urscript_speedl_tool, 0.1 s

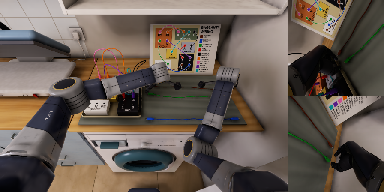R 435 494 461, 51 85 -14, 27 0 96, 12, tips 15 28 124, 15 66 126, 6 44 74, -10 40 66, -22 39 60. L 18 496 500, -37 93 8, -22 0 -98, 12, tips 15 -28 124, 15 -66 126, 6 -43 74, -10 -40 66, -21 -39 59. Base. Head 0 48. Camera 1454, 0 75 67, 100 0 0

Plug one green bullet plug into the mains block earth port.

speedl(in_tool([0.034, -0.001, 0.043, -0.06, -0.61, 0.04]), a=5) # right
rq_move(225) # right
set_thumb([0.000, 0.000, 0.000]) # right
set_index([0.000, 0.000, 0.000]) # right
set_middle([0.000, 0.000, 0.000]) # right
set_ring([0.000, 0.000, 0.000]) # right
set_little([0.000, 0.000, 0.000]) # right
speedl(in_tool([0.000, 0.000, 0.000, 0.00, 0.00, 0.00]), a=5) # left
rq_move(225) # left
set_thumb([0.000, 0.000, 0.000]) # left
set_index([0.000, 0.000, 0.000]) # left
set_middle([0.000, 0.000, 0.000]) # left
set_ring([0.000, 0.000, 0.000]) # left
set_little([0.000, 0.000, 0.000]) # left
set_base([0.000, 0.000, 0.00])
set_head([0.00, 0.00])
